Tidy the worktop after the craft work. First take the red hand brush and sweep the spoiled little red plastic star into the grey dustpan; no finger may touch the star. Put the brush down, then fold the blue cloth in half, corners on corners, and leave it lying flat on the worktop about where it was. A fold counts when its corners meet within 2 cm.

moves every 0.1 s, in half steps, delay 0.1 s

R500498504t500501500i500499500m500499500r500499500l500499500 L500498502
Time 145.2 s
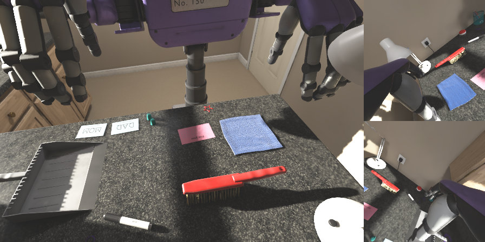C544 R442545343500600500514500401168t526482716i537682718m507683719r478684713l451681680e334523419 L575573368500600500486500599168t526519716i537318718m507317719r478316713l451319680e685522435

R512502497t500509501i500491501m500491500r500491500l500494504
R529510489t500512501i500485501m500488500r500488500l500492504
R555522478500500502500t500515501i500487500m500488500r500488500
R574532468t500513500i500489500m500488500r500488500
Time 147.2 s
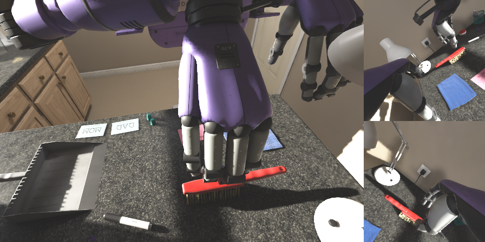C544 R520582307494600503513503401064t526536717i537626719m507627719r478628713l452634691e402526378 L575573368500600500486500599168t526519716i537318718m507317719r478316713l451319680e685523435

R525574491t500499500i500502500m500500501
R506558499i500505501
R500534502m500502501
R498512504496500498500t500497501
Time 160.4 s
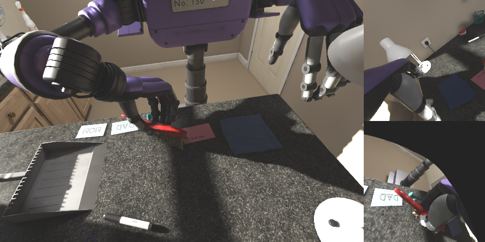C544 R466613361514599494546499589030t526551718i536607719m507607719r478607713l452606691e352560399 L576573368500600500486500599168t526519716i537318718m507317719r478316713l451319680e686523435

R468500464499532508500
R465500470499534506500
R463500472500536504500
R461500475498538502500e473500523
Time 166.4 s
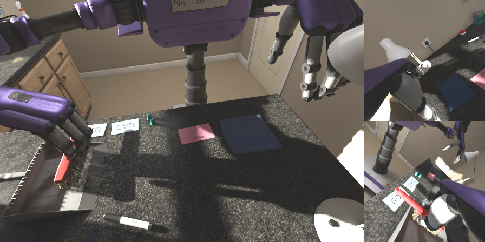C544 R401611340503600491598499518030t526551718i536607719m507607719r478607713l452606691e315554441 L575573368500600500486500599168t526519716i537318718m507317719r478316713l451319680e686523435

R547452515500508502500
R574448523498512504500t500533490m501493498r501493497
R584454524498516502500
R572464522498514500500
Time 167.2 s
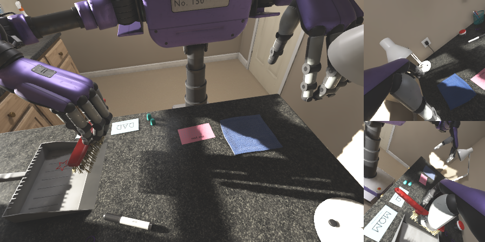C544 R421598346499600491600502505030t526551718i536607719m508607720r478606712l452606691e317550438 L576573368500600500486500599168t526519716i537318718m507317719r478316713l451319680e685523435

hold
hold
R523496495500508498500
R548496485500520498500
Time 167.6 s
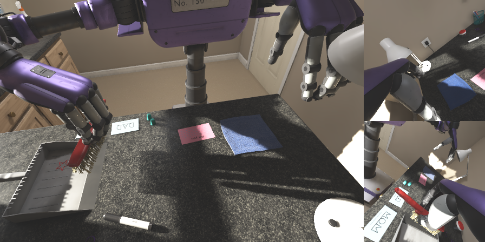C544 R421598345500600491600500504030t526551718i536607719m508607720r478606712l452606691e317551439 L575573368500600500486500599168t526519716i537318718m507317719r478316713l451319680e686523435

R577496475500530500500e535500442
R596494467498536502500e542496432
R607492464496540500500
R609492464494540497500
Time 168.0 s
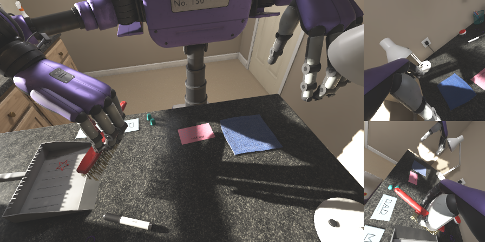C544 R438599339497600494598502480030t526551718i536607719m508607720r478606712l452606691e321550431 L575573368500600500486500599168t526519716i537318718m507317719r478316713l451319680e685523435

R607492464492540497500
R609492464492540497500
R609492462490540497500e574490420
R609492462490540497500
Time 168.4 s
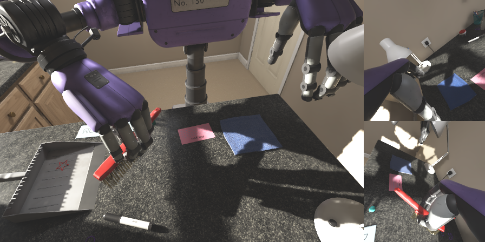C544 R460598331494600496586503450030t526551718i536607719m508607720r478606712l452606691e333548416 L575573368501600500486500599168t526519716i537318718m507317719r478316713l451319680e685522435

R609492464490540497500
R609494464492540497500
R611494462492538497500e614492416
R611492462492538499500e624488420
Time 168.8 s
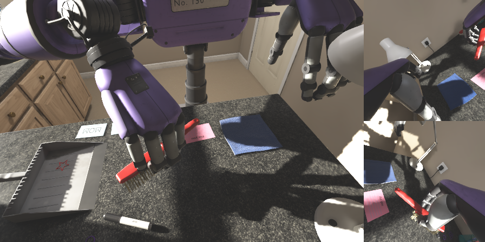C544 R482598322493600497566503425030t526551718i536607719m508607720r478606712l452606691e351545399 L575573368501600500486500599168t526519716i537318718m507317719r478316713l451319680e685522435

R609494464492540499500e633490425
R609492462492540499500e641492432
R607494462492540501500e650488439
R607496462492540501500e655492447
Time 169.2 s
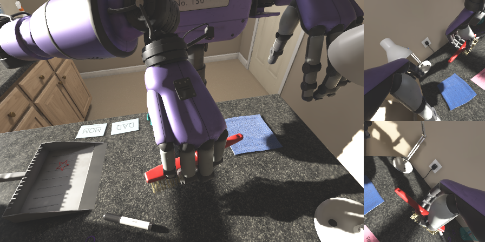C544 R505597313492600500540503408030t526551718i536607719m508607720r478606712l452606691e377540384 L575572368501600500486500599168t526519716i537318718m507317719r478316713l451319680e685522435

R603506465492536501500e650498459
R590522470492532501500
R556544482492520499500
R525562495492508499500
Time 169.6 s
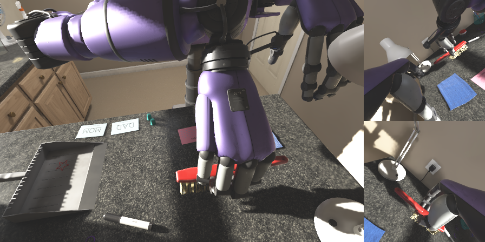C544 R525601306491600502514503401030t526552718i536607719m508607720r478606712l452606691e406538376 L576573368500600500486500599168t526519716i537318718m507317719r478316713l451319680e685522435

R502556498
R498538502m500492497r501494498e502532498
R500516504e504518498
Re508512499
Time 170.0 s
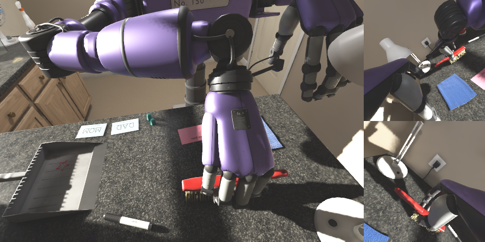C544 R526612305491600499512500401030t526551718i536607719m507607720r478606712l452606691e410544375 L575573368500600500486500599168t526519716i537318718m507317719r478316713l451319680e685523435

hold
hold
R498498502500500496500
R498500502501500494500t500525493i499486496m500494498r500496498
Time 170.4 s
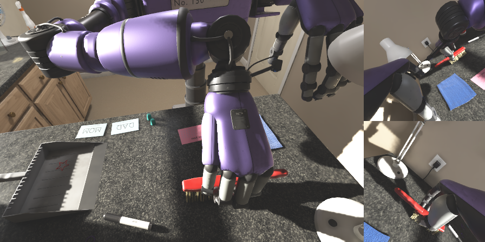C544 R526612305491600499513500401030t526551718i536607719m507607720r478606712l452606691e409544375 L575573368500600500486500599168t526519716i537318718m507317719r478316713l451319680e686522435

Rt500508498i500495499m500498499r500499499
Rt500499500i500501500m500501500r500501500l500501500
Rt500498500i500502500m500502500r500502500l500503500
Rt500498500i500503500m500503500r500503500l500504500
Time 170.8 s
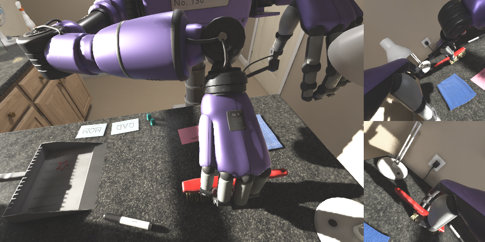C544 R526613305494600499513500401033t526549718i536609720m507609720r478608712l452606691e407545375 L576573368500600500486500599168t526519716i537318718m507317719r478316713l451319680e686522435

Rt500497500i500504500m500504500r500504500l500505500
Rt500490500i500512500m500513500r500514500l501515500
Rt500488500i500515500m500515500r500516500l500520500
Rt500493500
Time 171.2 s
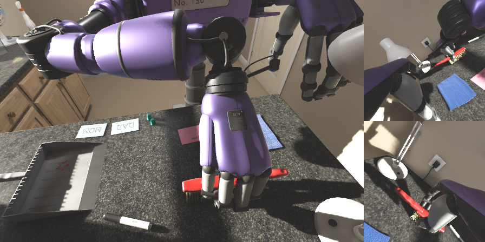C544 R526612305494600499513500401051t526542718i536619720m507619720r478618712l452619691e407545375 L576573368500600500486500599168t526519716i537318718m507317719r478316713l451319680e686522435

hold
Rr500502501
hold
hold
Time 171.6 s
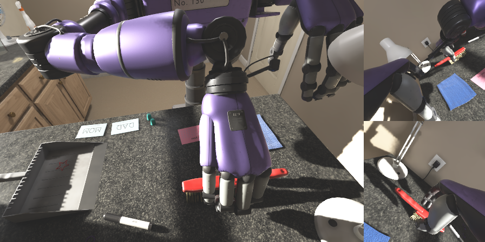C544 R526613305494600499513500401063t526537718i536626720m507626720r478627713l452630691e407545375 L576573368500600500486500599168t526519716i537318718m507317719r478316713l451319680e686522435

hold
R500494502
R500478502
R500456504
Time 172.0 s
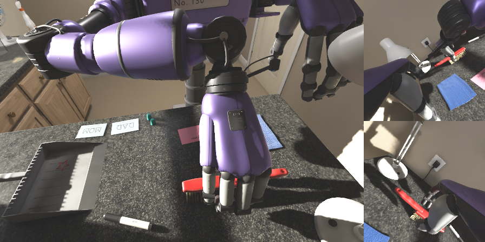C544 R526612305494600499513500401063t526537718i536626720m507626720r478627713l452630691e407545375 L575573368500600500486500599168t526519716i537318718m507317719r478316713l451319680e686522435

R499430510
R498416520e514464500
R496416538500500500500e508464501
R494428552e502470502
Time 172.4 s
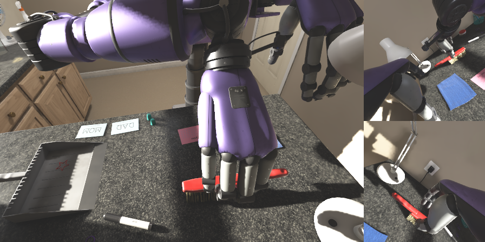C544 R526597308494600498513499401063t526537718i536626720m507626720r478627713l452630691e407539376 L575573368500600500486500599168t526519716i537318718m507317719r478316713l451319680e686522435

R495450548
R496464536
R498482520
hold
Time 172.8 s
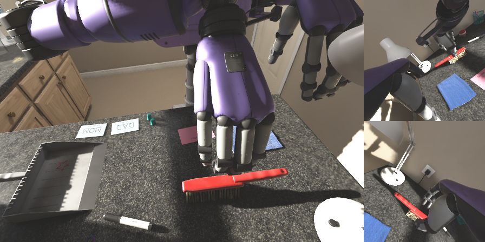C544 R525587316495600497513498401063t526537718i536626720m507626720r478627713l452630691e404533377 L575573368500600500486500599168t526519716i537318718m507317719r478316713l451319680e686523435

hold
hold
hold
Li498500500m500512500r500503500
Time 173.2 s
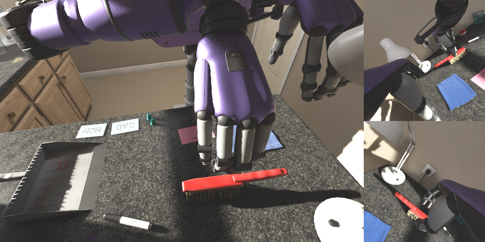C544 R525588316494600499513500401063t526537718i536626720m507626720r478627713l452630691e405532377 L576573368500600500486500599168t526519716i537318718m507317719r478316713l451319680e686523435

Li495500500m500545491r500534500l501514507
Li492500499m501586458r501589476l506562509
Li493500499m503585422r504603424l512604474
Li495500500m504548434r504564411l511589424
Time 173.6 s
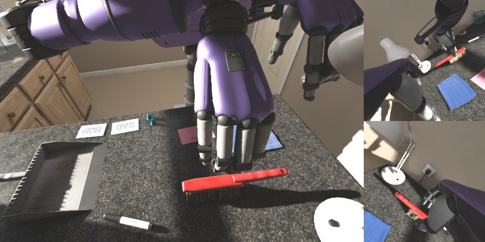C544 R525588316494600499513500401063t526537718i536626720m507626720r478627713l452630691e405532377 L576573368500600500486500599136t526519716i530318718m507395689r479391698l455369691e686522435

Li498500500m502514467r502518444l506540425
Lm501503488r501501484l500502457
Lm500501491r501500496l501498490
Rm500500499 Lr501500496l501500497
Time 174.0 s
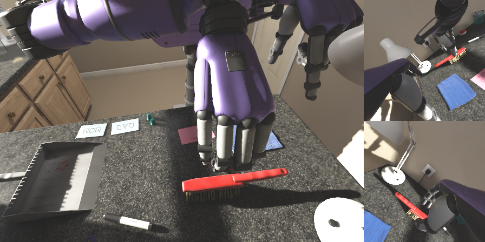C544 R525588316494600499513500401063t526537718i536626720m507626720r478627713l452630691e405532377 L575573368500600500486500599122t526519716i527318717m511424634r482431622l462433608e685522435

Rt500498500i500503500m500498498 Lr500500496l500499497
Rt500485502i498518503m500479487r500489496l501497500 Lr500500497l500499498
Rt500470503i494535503m501462461r502460472l505471491 Lr500499497l500499498
Rt500456499i491545497m503457431r504445436l511442461
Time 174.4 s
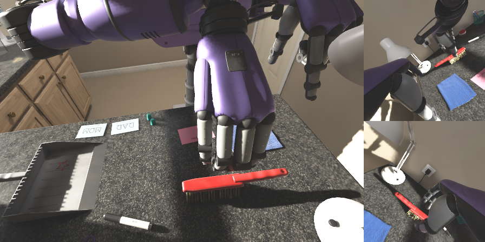C544 R525588316494600499513500401072t526527719i535640722m507610709r478618709l453627691e405532377 L575573368500600500486500599122t526519716i527318717m510424630r483431618l463432605e686522435

Rt501466497i493529495m504476434r503463423l510447431
Rt500476495i496518495m502494460r501489441l503475431
Rm500499485r501500472l501497460
Rt500494499m500499495
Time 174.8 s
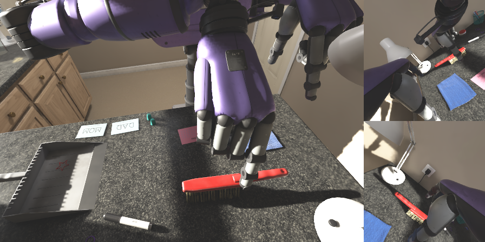C544 R525587317494600499513500401118t526484717i526681718m511577634r482571622l462567613e405532377 L575573368500600500486500599122t526519716i527318717m510424630r483430616l463432604e686523435

Rt500498500r501500496l501501495
Rl501501498
Rt500504501i500496501 Lt500499500i500504501
R499500508500500498500t500515502i500484502 L499500506t500491502i500515502
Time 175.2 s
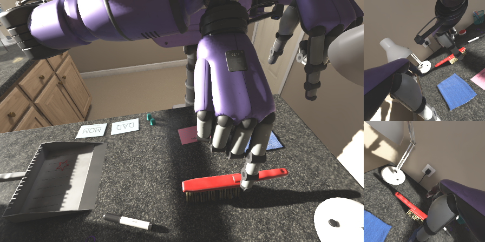C544 R525588316494600499513500401122t526481716i526682717m511576631r483570616l463568605e405532377 L575573368500600500486500599122t526519716i527318718m510424630r483430616l463432604e686523435

R500502514500500496500t500516501i500482502 L499506508500500504500t500487501i500517501
R502504520501500494500t500513500i500486500 L499514512499500506500t500485501i500513500
R501506524503500492500t500511500i500488500 L500518514499500508500t500489500i500512500
R503510530503500490500t500513500i500488500 L500524516499500510500t500488500i500513500
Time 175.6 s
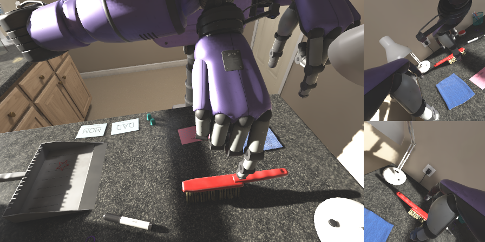C544 R525588319497600499513499401092t526500718i526661719m511576631r483570616l463568605e403533377 L575575369498600500486500599095t527502718i527338719m510424630r483430616l463432604e687524436

R502512534503500488500t500513500i500487500 L500528516501500512500t500489500i500513500
R503512541503500488500t500511500i500487500 L500532516501500512500t500489500i500513500
R503514543506500487500t500511500i500487500e477528503 L501536512500500514500t499489500i499513500
R503516547506500487500t500510500i500488500e477534503 L501540508500500516500t500490500i500512500
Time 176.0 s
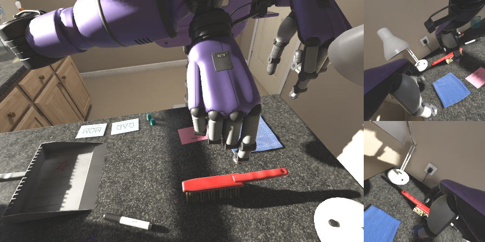C544 R526591327506600500513499401068t526516718i526644719m511576631r483570616l463568605e398538378 L575581372489599499486499599072t527488718i527356719m510424630r483430616l463432604e692531440

R501516544506500487500t500510500i500488500e479536504 L504542504500500518500t500490500i500512500
R505518547508498487500t500510500i500488500 L504542496500500518500t500490500i500512500
R505516545508498487500t500510500i500488500 L505538489498500516500t500490500i500512500
R503518547506498487500t500510500i500488500 L506536481498498514500t500490500i500512500
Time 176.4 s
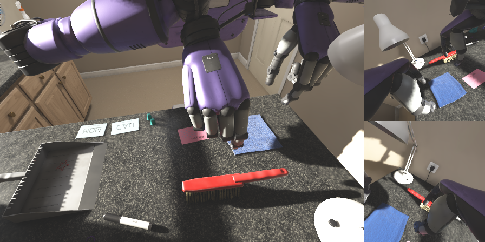C544 R528595336517599502513500401046t526529718i527628719m511576630r483570616l463568605e391544379 L575590371478597499487498599051t526475718i527372719m511424630r483430616l463432604e699541446

R503518545506500487500t500510500i500490500 L507534475498498514500t500489500i500510500e516542520
R503516543506500487500t500510500i500495500 L505532472498500514500t500489500i499505500e512538517
R505520543508498487500t500505500i499500500 L503532474499498512500t500488500i499503500e505538509
R507524541506498487500t500508498i500490498m500501497r500500498l500501498 L499532478497498510500t500498500i500503500e502536504
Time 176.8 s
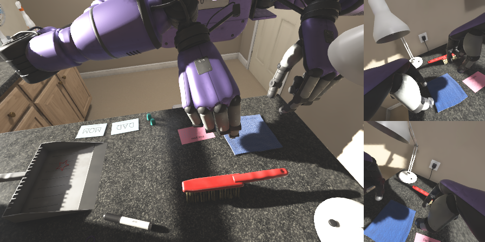C544 R529599345527596505513501401029t526542718i527618720m511576630r483570616l463568605e385551381 L575598366469595500487496599032t526461718i527382720m511424630r483430616l463432604e704548452

R510528539505500489500t500505500i499498500m500501500r499500500l500500499 L492534481497498508500t501491498i502512498m500500497r499499497l501499498
R514530534505500491500t501508499i501494499m500500499r500500499l500500499 L490536483497498506500t500495500i500501500m499500500r499500500l501500500
R517532526505498494500t501517497i502486496m499500495r500501495l501501496 L489536487497498506500t501491499i501505499m499500499r500500499l501500499
R518534520502498496500t500500501i501499500m499500501r500500501l501500500e506532501 L487532490t501486497i502511497m499500495r500500495l500499496
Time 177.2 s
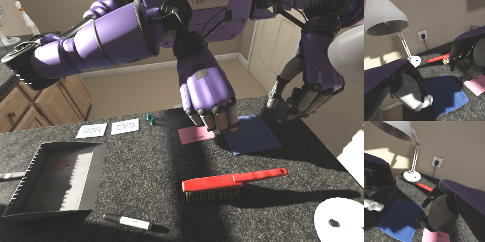C544 R532605353535593507513503401018t527550717i528612719m511576628r483570614l463568603e381558383 L574606361464593499487496599021t527452717i528387719m510424628r482430615l463431604e704554453

R518530514i499508502l500500502e508526499 L484528496t500501500i500497500m499500501r500500501l500500501
R517526510500500498500t499491502e512522497 L484522498498498502500m499500504
R515522508m499500501l500500501 L484520500t499508502m499499504l501500503
R511518505i500501500 L488516501m499500501l501500501
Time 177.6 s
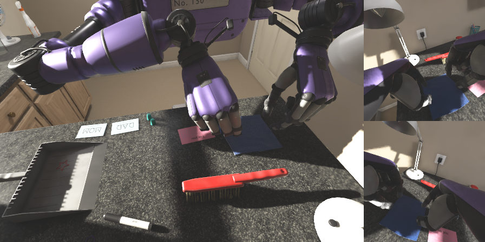C544 R536612355536593508514503401021t526548718i528615719m510576630r483570615l462569604e383562382 L570612359463593498487496599020t527451717i529386719m509424630r483430616l463432604e703558451

R510510503m499500500 L492510501i500498500m499500500
R506504505m499500500 L496504502m498500500
R502502504i500501500m498500500 Li501498500m499500500
Ri501501500 Li502499500m499500500
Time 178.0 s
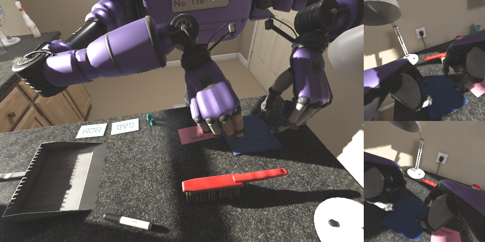C544 R538614355537593508514503401021t526548718i528615719m509576630r483570616l462568604e385564382 L569614359462593498486497599022t527453718i530385719m508423630r483430616l463432605e702560450

Rm498500500 L498498504i502499501m499501500
Ri501502500 Lm498501500
Ri502502500
Ri500501500m499500500 Li501499500
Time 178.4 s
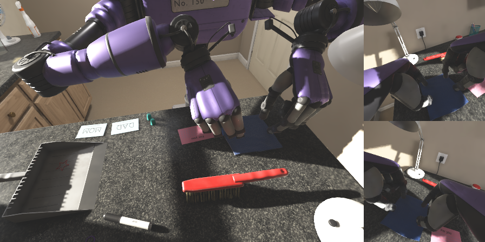C544 R538614355537593508514503401022t526548718i531615719m507577631r483570616l462568604e385564382 L569614359462593498486497599022t527453718i532384720m507424631r483430616l463432605e702560450

Ri500501500m498500500 L500496504
Lm499500499
Ri500501500
Ri500501500m498500499
